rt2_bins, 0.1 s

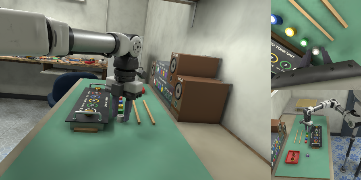R 696 -129 38, 0 0 -100, 70 -71 0, 34. Base. Camera 579 -616 272, 29 92 -27, 95 -27 12

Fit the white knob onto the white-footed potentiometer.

0 128 128 127 128 128 128 175 128 128 128
